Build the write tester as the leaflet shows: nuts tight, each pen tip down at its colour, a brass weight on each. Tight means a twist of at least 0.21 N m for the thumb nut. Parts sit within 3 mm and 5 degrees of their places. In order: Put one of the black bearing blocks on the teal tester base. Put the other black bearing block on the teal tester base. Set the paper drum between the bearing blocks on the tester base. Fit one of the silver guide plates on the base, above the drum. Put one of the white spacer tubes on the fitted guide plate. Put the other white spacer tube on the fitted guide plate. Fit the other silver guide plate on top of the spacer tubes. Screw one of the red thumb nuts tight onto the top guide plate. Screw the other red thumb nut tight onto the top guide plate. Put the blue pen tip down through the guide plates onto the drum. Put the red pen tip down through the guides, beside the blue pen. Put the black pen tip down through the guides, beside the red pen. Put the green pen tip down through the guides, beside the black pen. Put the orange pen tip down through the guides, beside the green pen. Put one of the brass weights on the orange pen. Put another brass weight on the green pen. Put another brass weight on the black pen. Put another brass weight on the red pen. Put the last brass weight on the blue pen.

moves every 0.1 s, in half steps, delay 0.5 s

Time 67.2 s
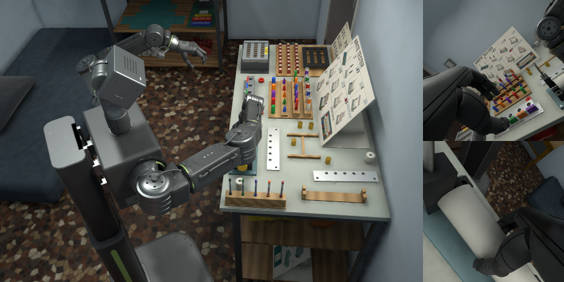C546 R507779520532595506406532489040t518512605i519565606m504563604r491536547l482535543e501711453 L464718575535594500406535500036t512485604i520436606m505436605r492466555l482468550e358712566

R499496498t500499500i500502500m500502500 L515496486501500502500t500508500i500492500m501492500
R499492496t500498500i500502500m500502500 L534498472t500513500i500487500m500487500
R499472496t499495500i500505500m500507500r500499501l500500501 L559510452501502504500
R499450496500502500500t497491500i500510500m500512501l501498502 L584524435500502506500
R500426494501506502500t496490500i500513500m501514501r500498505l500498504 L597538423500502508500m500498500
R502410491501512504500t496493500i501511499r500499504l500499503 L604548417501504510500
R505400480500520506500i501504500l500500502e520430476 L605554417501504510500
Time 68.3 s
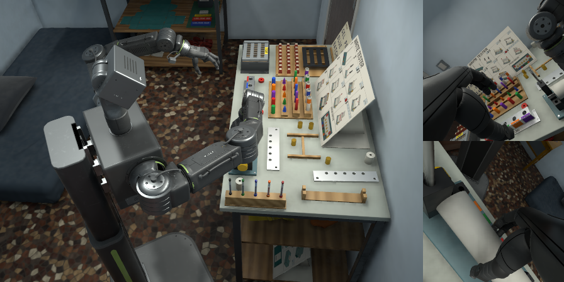C546 R507772520532595506406532490064t516501605i519578606m504577606r492535549l482533545e502707451 L476721566531595500405531500062t512498604i520423606m505423605r492466555l482468550e368702571

R532416400503556518500r500500502l500500501e544450376 L605562417500506516500
R535424388505566519500l500500501e539456358 L604566419502506516500
R538430383508574521500r500500502l500500501 L602570420502506516500
R538440382510580522500l500500501 L599574423502506514500
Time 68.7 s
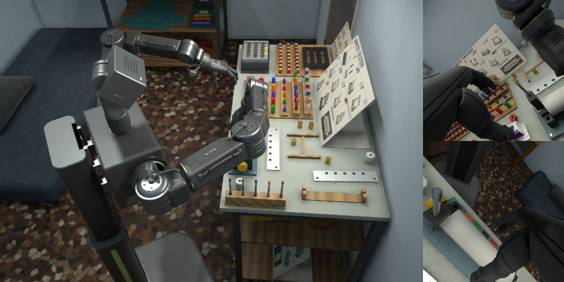C546 R508756515529596502404529503072t513497605i520582606m505581606r492534552l482533547e507695445 L493730553523597499403523503063t512498604i520423606m505423605r492466555l482468550e388689575

R538448383512582522500 L596578426501506512500e641524438
R535456388514582521500l501500501 L590586429501504510500e631534432
R534460391516582519500 L584592435501504510500
R533464393519582516500e464500342 L568596446502502508500
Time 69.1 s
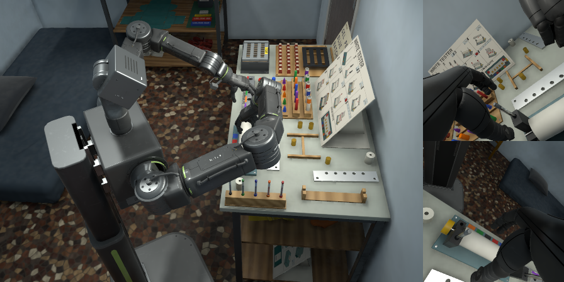C546 R513742500521598496407521532071t513497605i520581605m505581606r492534554l482533548e514686425 L510741540513599499401513507063t512498604i520423606m505423605r492466555l482468550e414682572

R531468394520582513500e451504346 L553594458502502506500
R530470392522582511500e437510349 L534586474
R530470390523582508500 L519574486
R530468386522582506500 L507550494
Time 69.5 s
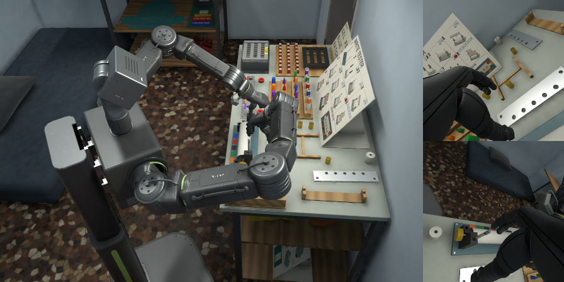C546 R519733482507600496429508570071t513497605i520581605m505581606r492534556l482533550e516682397 L526754528505600499401505510063t512498604i520423606m505423605r492466555l482468550e437685563

R531468381524580504500 L499526498500500500500
R534468374523578500500
R536468369520574498500
R538468367517568495500
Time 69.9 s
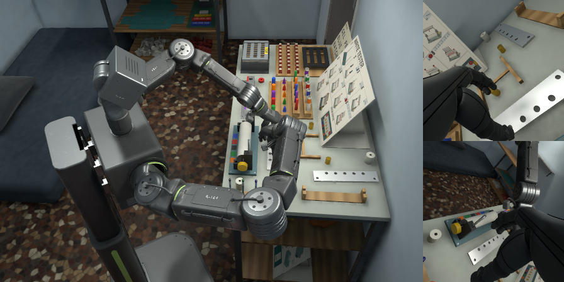C546 R525728464500600506469494595071t513497605i520581605m505581606r492534556l482533550e508683371 L536769521500600500401500512063t512498604i520423606m505423605r492466555l482468550e451694554

R540470366515562494500
R540474366513552494500
R538480369509546493500e423564463
R531492388507536494500e442554479
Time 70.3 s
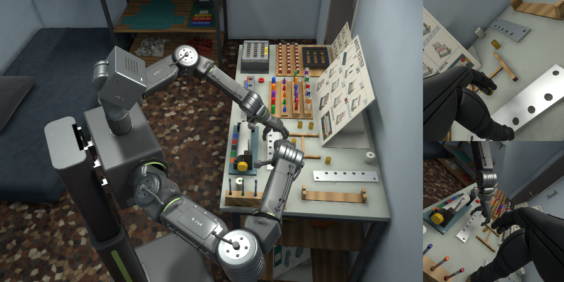C546 R531723445504598519515480597071t513497605i520581605m505581606r492534556l482533550e493690348 L537776520499600500401500512063t512498604i520423606m505423605r492466555l482468550e453698552

R524502414503526497500
R513506451501514498500
R506504476
hold
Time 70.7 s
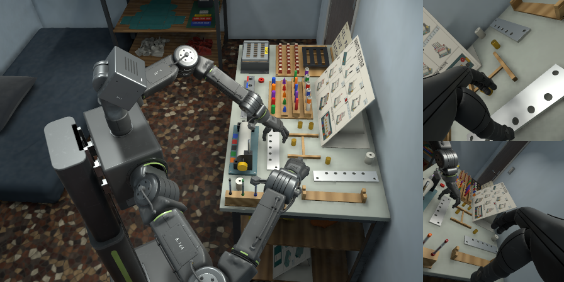C546 R538718424515595526547470583071t513497605i520581605m505581606r492534556l482533550e477702336 L537776520499600500401499512063t512498604i520423606m505423605r492466555l482468550e453698552

hold
L498498501
hold
hold
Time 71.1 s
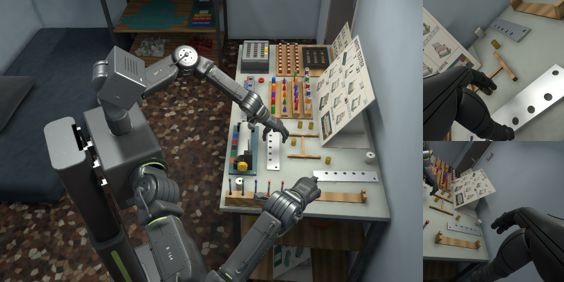C546 R542717408521594527560466573071t513497605i520581605m505581606r492534556l482533550e468710333 L537776520500600500401500512063t512498604i520423606m505423605r492466555l482468550e453698552

hold
R497496505 L497498503
hold
R497496505
R497498503
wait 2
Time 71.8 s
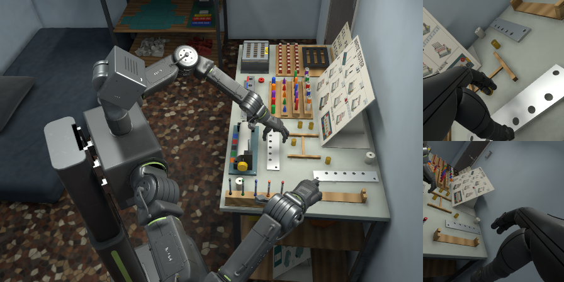C546 R543718407522594526560466572071t513497605i520581605m505581606r492534556l482533550e467711333 L537776520499600500401499512063t512498604i520423606m505423605r492466555l482468550e453698552

L496514501
L496532501
L496546501
L496550501
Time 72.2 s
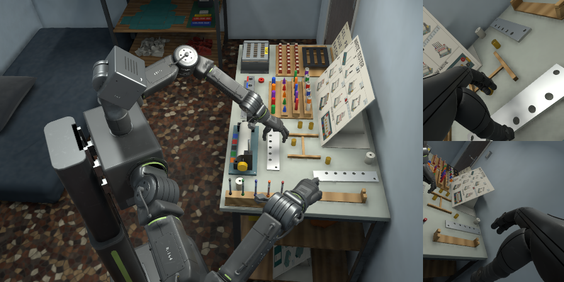C546 R543717407522594526560466572071t513497605i520581605m505581606r492534556l482533550e468710333 L537775520499600500401499512063t512498604i520423606m505423605r492466555l482468550e453698552

L496546501
L496540501
L496526501
hold
hold
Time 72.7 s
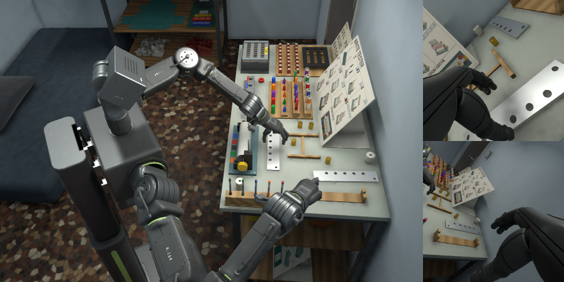C546 R543717407522594526560466572071t513497605i520581605m505581606r492534556l482533550e468710333 L537780520499600500401499512063t512498604i520423606m505423605r492466555l482468550e453701551

hold
hold
hold
hold
